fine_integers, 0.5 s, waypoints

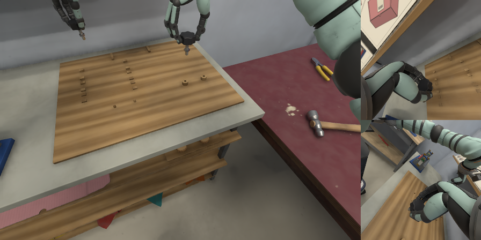R 595 -18 235, 0 1 -100, -18 98 1, 27, tips 13 18 104, 18 58 106, 4 58 105. L 671 251 236, 1 0 -100, -65 -76 -1, 27, tips 13 -17 104, 18 -58 105, 3 -57 105. Base. Head 0 34. Camera 235 -3 401, 62 0 -78, 0 -100 0
59508,-1824,23534,2883,-31267,-121,2705,1257,1845,10438,1796,5776,10551,393,5844,10501,67107,25096,23574,-29418,10890,-106,2740,1330,-1721,10418,1787,-5771,10525,290,-5672,10494,0,0,0,1,6008

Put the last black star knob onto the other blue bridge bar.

59444,-1650,23579,2886,-31274,-58,1213,1362,3156,10152,1726,4856,10333,422,5355,10332,67028,25407,23577,-29449,10901,-146,1270,1423,-2681,10225,1739,-5068,10345,333,-5316,10398,-3033,7034,1873,5,6005
